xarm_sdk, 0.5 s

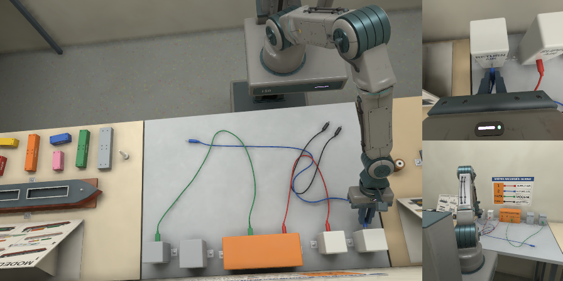R 651 186 55, 57 0 -82, 2 -100 1, 11. Base. Camera 770 -170 1155, -34 -9 -94, 3 99 -10
arm.set_servo_cartesian([651.4, 186.0, 54.6, 179.6, -34.5, 1.1])
arm.set_gripper_position(84)
base.move(0.0, 0.0, 0.0)

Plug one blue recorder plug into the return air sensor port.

arm.set_servo_cartesian([663.6, 186.0, 54.5, 179.8, -35.6, 1.5])
arm.set_gripper_position(0)
base.move(-0.2, 0.0, 0.0)
